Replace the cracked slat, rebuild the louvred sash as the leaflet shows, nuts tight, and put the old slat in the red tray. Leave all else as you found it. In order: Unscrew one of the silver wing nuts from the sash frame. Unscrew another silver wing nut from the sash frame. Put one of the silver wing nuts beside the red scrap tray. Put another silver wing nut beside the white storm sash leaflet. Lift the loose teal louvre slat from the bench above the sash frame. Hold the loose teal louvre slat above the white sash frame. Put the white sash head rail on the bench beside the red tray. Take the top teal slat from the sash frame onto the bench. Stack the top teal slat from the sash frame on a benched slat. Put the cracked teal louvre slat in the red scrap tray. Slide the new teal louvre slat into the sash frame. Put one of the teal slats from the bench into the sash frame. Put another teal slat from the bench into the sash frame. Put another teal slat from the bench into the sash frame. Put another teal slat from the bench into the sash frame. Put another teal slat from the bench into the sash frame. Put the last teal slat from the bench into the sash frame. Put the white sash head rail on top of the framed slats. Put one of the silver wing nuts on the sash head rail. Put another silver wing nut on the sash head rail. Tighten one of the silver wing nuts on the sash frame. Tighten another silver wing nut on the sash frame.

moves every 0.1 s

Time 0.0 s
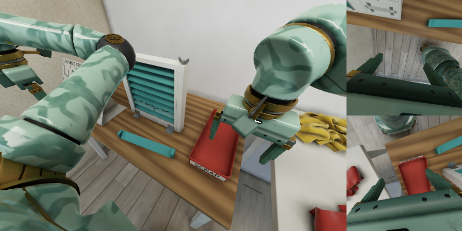C542 R539564291500600501418499557110e596520247 L391559328499600500583501444110e462521332 E534542

R500499499 L500499499
R500497499e499493498 L500497499
R499491499e497481494 L499492499e499492497
R499483498e494469490 L499484498e499485494
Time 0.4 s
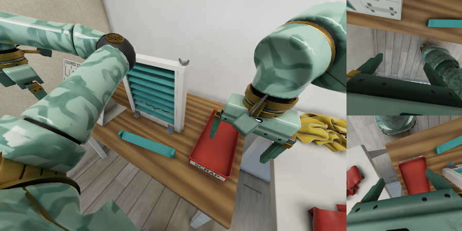C542 R539563291500600501417499556110e596518247 L392558329499600500583501444110e462522332 E534542

R499476498501500499500e492462488 L499477498501500499500e499479492
R499472498e491462488 L499473498e499475491
R499473499e492465489 L499474499e499476491
R500476500e493469490 L500476500e499479492
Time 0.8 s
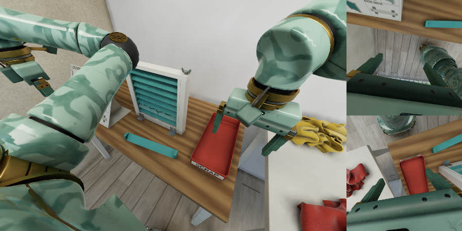C542 R542562295501600501417500556110e595512246 L394558333500600501583501444110e464522333 E534542

R500478500e493472492 L500478500e500480492
R500479500e493473492 L500478500e500479492
R500478500e493473492 L500478499e500480492
R500478500e493473492 L500477499e500480492
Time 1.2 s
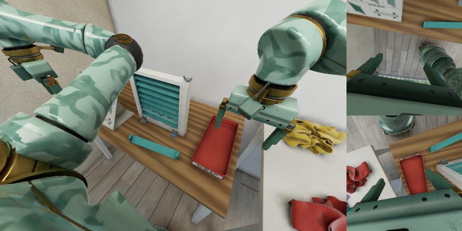C542 R545562299501600501417500556110e595510247 L397558337500600501583501444110e467523334 E534542

R500478500e493472493 L500477500e500480492
R500480500500500501500e493474494 L500479501500500501500e501481493
R500484500e494478495 L501484501e501486494
R501492500499500500500e496486497 L501491500499500500500e501493496
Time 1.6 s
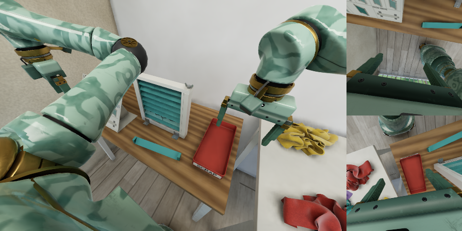C542 R547564303500600501417499556110e594509248 L400559341499600501583501444110e470524334 E534542

R500498500e498494499
R500501500500500500500e499497499 L500500500
Re500499499
hold
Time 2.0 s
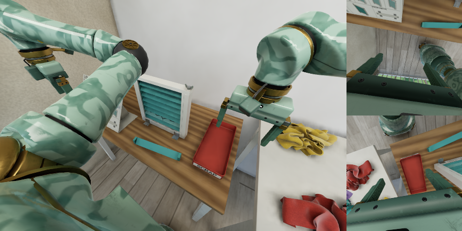C542 R548565303500600501417500556110e594507248 L400560341499600500583501444110e470525334 E534542

hold
R510494501500506499460 L489492493500499504460
R523490502500513499460 L479484487499497508460
R535486502500519499460 L471474479498495512460
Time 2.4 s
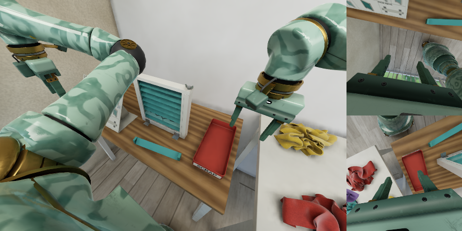C542 R554562304501600501425500566057e595506246 L394555337492600499584506447062e468524335 E534542

R543483500500523498476 L466467472497493516475
R550480498501528498500 L464459466495492518500
R555478495501531499500 L464454460494490520500
R557477491500533500500 L468450455492489520500
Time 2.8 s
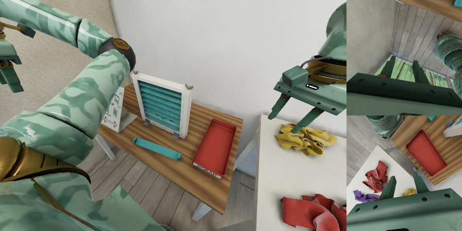C542 R576554303502600501459500591046e601503237 L380538323467594489586526457046e460524336 E534542

R555478488500532500500 L475448453491488520500
R549480487500529500500 L482445452490487519500
R541483486500525501500 L490444451489485519500
R530487488500519501500 L498444451488484518500
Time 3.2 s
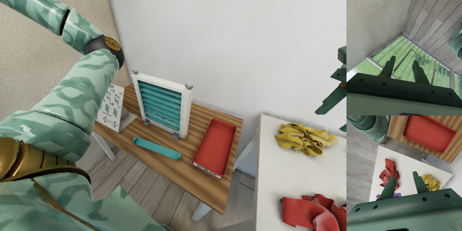C542 R595546297500600500498500600046e607501228 L374515303447579468584543469046e452522337 E534542

R521491491500514501500 L505444451487483517500
R511495495 L513444452486481515500
L520445454486480514500
L528446457486479514500
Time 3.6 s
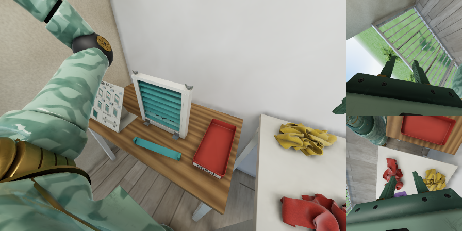C542 R600545296499600500507500600046e608501224 L380492283445559440580556482046e445520336 E534542

L535448460487478513500
L544450464487477511500
L549452468487476510500
R500499499500501500500 L555455473487475510500
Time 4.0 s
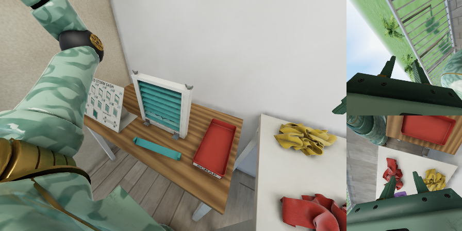C542 R599545296499600500507500600046e608500225 L399471269461538416574567496046e439517335 E534542

L559458479488475509500
R500499500500500500500 L563462485489474508500
R500500500 L567465490490473507500
L570469497491473506500
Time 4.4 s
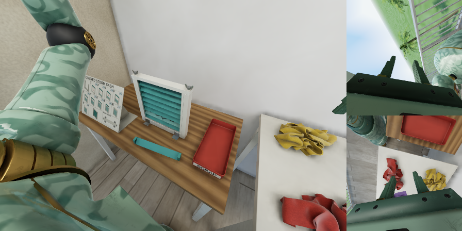C542 R600545296499600500507500600046e608500225 L427456264492522403564576512046e435514334 E534542

L571473503493473505500
L572478509494472505500
L572483514495472505500
L571488520497473504500
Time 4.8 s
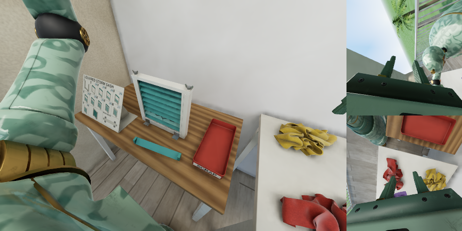C542 R600545296499600500507500600046e608500225 L457448268528516405551581528046e434510332 E534542

L571493524498473504500
L570498529500473504500
L567503533502473505500
L565509538505474505500
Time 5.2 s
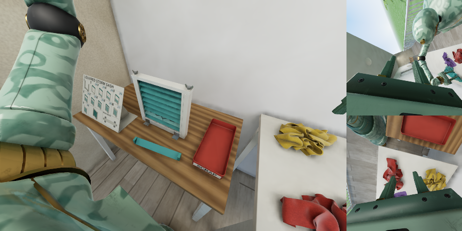C542 R600545296499600500507500600046e608500225 L486448282559520422531583545046e434507330 E534542

L562514541507475505500
L558519543509476506500
L554525545511477507500
L549531547514479508500
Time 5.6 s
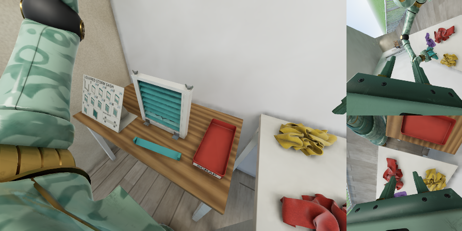C542 R600545296499600500507500600046e608500225 L509458300578536449506577563046e436504329 E534542

L544537548516482510500
L539542548518485512500
L534547547519487514500
L527552545520491516500
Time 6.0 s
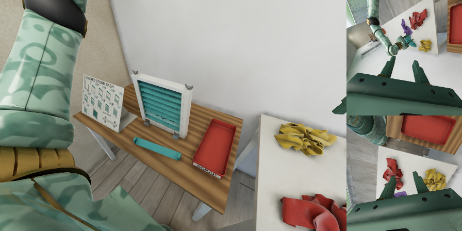C542 R600545296499600500507500600046e608500225 L525477320576560476480558579046e439501328 E534542

L520556542521495518500
L513560539521499520500
L508562536520503522500
L502565532519508523500
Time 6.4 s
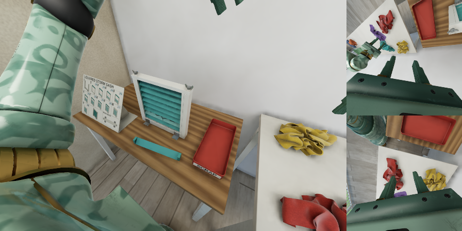C542 R600545296499600500507500600046e608500225 L530502337555583496469525592046e443501329 E534542

L496566528516511525500
L490566524513515526500
L485565518510518526500
L483557512506518524500
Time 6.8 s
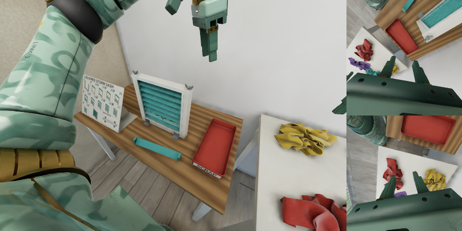C542 R600545296499600500507500600046e608500225 L525531346521598502488500599046e447503330 E534542

L483547508503516521500
L486535504501513516500
L489525501499509511500
L493513500499505506500
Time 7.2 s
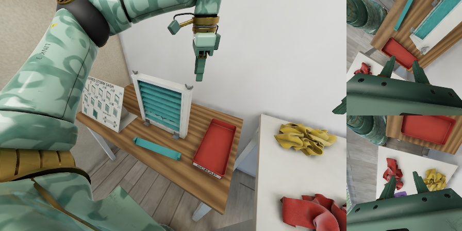C542 R600545296499600500507500600046e608500225 L520544348501600501506499600046e450504330 E534542

hold
hold
hold
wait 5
B500502500
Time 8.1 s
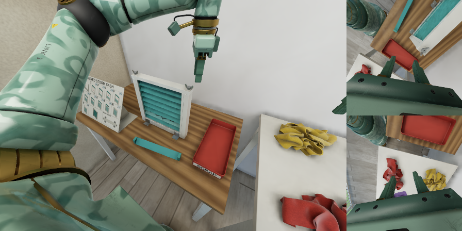C542 R600545296499600500507500600046e608500225 L520545348500600501507499600046e451504330 E534542

B500508501
B501517502
L497499501 B501526502
B502534503
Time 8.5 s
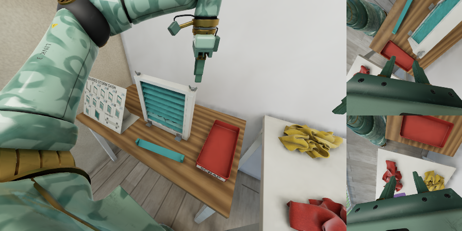C542 R599545296499600500507500600046e608500225 L519545348500600501507499600046e450504331 E534542

B502541504
B502548504
B502555505
B503559506
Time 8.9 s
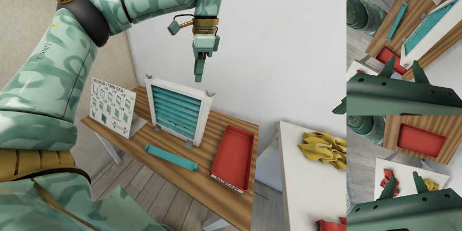C542 R599545296499600500507500600046e607500225 L519544348500600501507499600046e450504331 E534542

B503562506
B503564506
B502565505
B502564506
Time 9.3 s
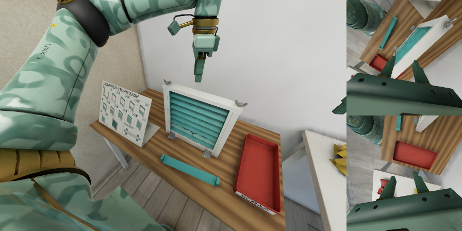C542 R599545296499600500507500600046e608500225 L519545348500600501507499600046e450504330 E534542

B503562506
B503558505
B502553505
B502547505
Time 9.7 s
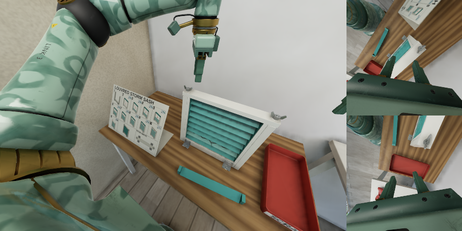C542 R600545296499600500507500600046e606500226 L519545348500600501507499600046e448504331 E534542

B502540504
B501532503
B501524502
B501515501
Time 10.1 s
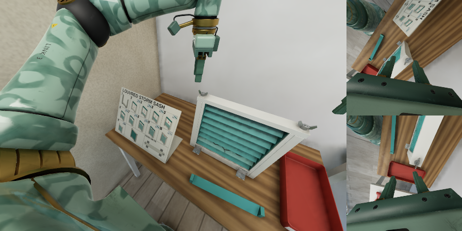C542 R600545296499600500507500600046e607500225 L519545348500600501507499600046e450504331 E534542

hold
hold
hold
E490502
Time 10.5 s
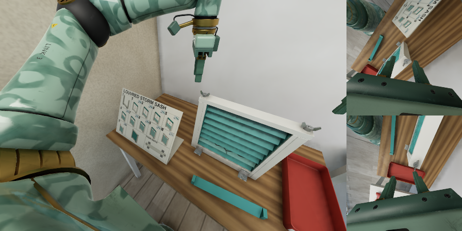C542 R600545296499600500507500600046e608500225 L519544348500600501507499600046e450504331 E534542

E465508
E432515
E404522
E392524
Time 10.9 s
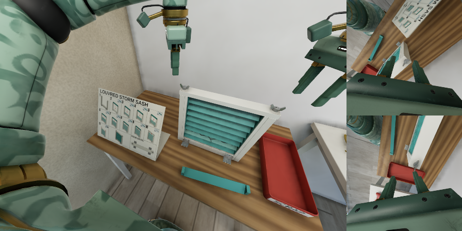C545 R582544317499600500485500599046e606499249 L493543350500600501484499599046e429503318 E521545

E400522
E427516
hold
hold
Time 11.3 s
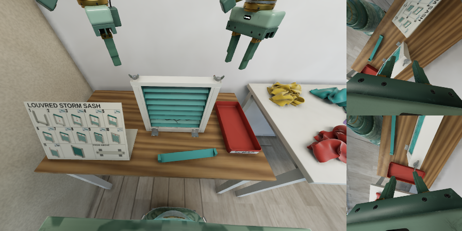C550 R546542341499600500451500587046e592498286 L451542341500600501451499587046e403501289 E501550

hold
hold
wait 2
R499500500 L501500500
R496504507 L506505505
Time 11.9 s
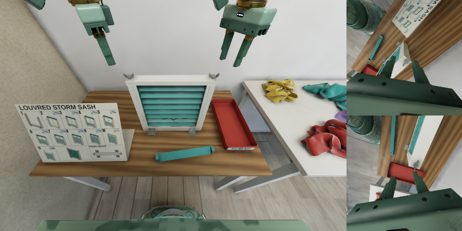C550 R544542343499600500450500586046e591498289 L449542340500600501449499586046e402501287 E500550

R491508514501501500500 L511511510
R488514521 L516517516500499500500
R486517523501501500500 L517520517
R490518518 L513520513
